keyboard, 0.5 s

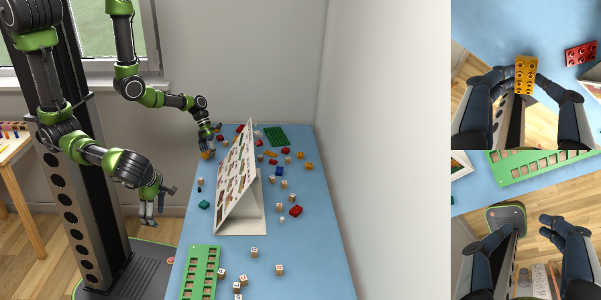R -235 736 824, 0 100 0, -27 0 -96, 43, tips 0 -31 145, 12 30 147, -12 30 147. L -115 919 1462, 0 100 0, 55 0 -83, 25, tips 0 20 144, 12 -22 146, -12 -22 146. Base. Camera 1693, -2 53 85, 100 3 0

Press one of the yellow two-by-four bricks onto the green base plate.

L> d18 r75 w65 q21 x15
